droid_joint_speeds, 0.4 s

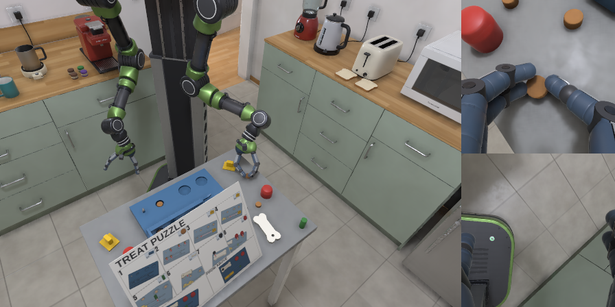R joints 1 -30 95 30 -62 56, 278 -205 721, 32 -22 -92, 21 -93 29, 126, tips 0 -75 146, 12 74 147, -12 74 147. L joints 67 -23 110 44 -101 8, 323 410 880, 68 20 -71, 4 -97 -24, 12, tips 0 15 144, 12 -11 144, -12 -17 147. Torso joints 727. Base. Camera 1149 433 1826, -70 -9 -71, -16 99 4

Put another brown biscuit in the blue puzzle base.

[0.00, 0.00, 0.00, 0.00, 0.00, 0.00, 0.00, 0.000, 0.000, 0.000, 0.000, 0.000, 0.000, 0.000, 0.000, 0.000, -0.42, 0.05, 0.08, 0.04, -0.24, -0.07, 1.00, 0.000, 0.009, 0.002, 0.000, -0.007, 0.003, 0.000, -0.006, 0.000, 0.000, 0.000, 0.000, 0.000]
